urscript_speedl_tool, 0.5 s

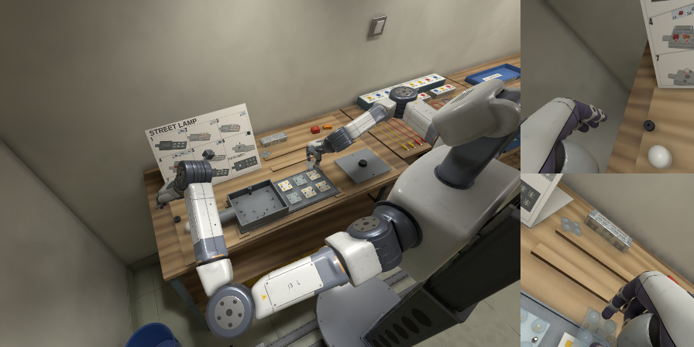R 197 771 795, -4 100 0, -41 -1 91, 18, tips 15 24 124, 16 69 125, 7 45 63, -10 43 56, -22 41 51. L -276 653 491, 0 100 0, 94 0 -35, 96, tips 15 12 123, 21 -106 124, 4 -106 125, -13 -107 122, -28 -104 102. Base. Camera 854, -3 72 69, 100 4 0

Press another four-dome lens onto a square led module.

speedl(in_tool([0.122, -0.174, 0.028, 0.00, 0.03, 0.00]), a=5) # right
rq_move(248) # right
set_thumb([0.000, 0.000, 0.000]) # right
set_index([0.000, 0.000, 0.000]) # right
set_middle([0.000, 0.000, 0.000]) # right
set_ring([0.000, 0.000, 0.000]) # right
set_little([0.000, 0.000, 0.000]) # right
speedl(in_tool([0.000, 0.000, 0.000, 0.00, 0.00, 0.00]), a=5) # left
rq_move(0) # left
set_thumb([0.000, 0.000, 0.000]) # left
set_index([0.000, 0.000, 0.000]) # left
set_middle([0.000, 0.000, 0.000]) # left
set_ring([0.000, 0.000, 0.000]) # left
set_little([0.000, 0.000, 0.000]) # left
set_base([0.000, 0.000, 0.000])
